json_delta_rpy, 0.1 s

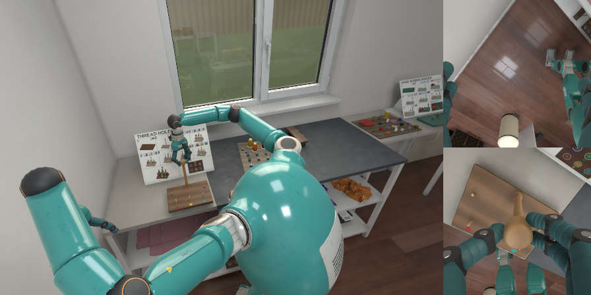R 554 -69 193, 0 1 -100, -10 -100 -1, 21, tips 0 -20 146, 12 17 146, -12 18 147. L 315 484 359, 0 0 -100, 0 -100 0, 126, tips 0 75 145, 12 -74 147, -12 -74 147. Base. Camera -195 528 892, 52 -65 -56, -80 -60 -6

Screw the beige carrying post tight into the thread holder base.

{"right": {"rotation": {"roll": 0.1, "pitch": -0.1, "yaw": 10.6}, "grip": 0.19, "thumb": {"thumb_x": 0.0, "thumb_y": -2.0, "thumb_z": 0.4}, "index": {"index_x": 0.0, "index_y": 2.4, "index_z": 0.2}, "middle": {"middle_x": 0.0, "middle_y": 2.2, "middle_z": 0.1}}}
